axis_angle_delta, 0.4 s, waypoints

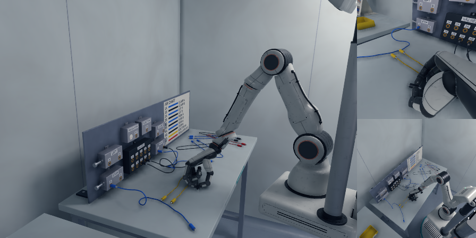R 471 181 848, -30 40 -87, 80 60 0, 0, tips 25 52 154, 26 78 156, 9 62 91, -14 59 81, -31 59 73. Base. Camera -178 1092 1471, 62 -74 -26, -77 -64 1

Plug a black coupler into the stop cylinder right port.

position: 0.1 0.1 1.3; rotation: 0.70 0.06 0.71 0.1; thumb: 0.2 1.5 -0.7; index: 0.3 -1.4 -0.8; middle: 0.0 0.2 -0.1; ring: 0.0 0.2 -0.2; little: 0.0 0.1 -0.1
base: 0.0 0.0 0.0
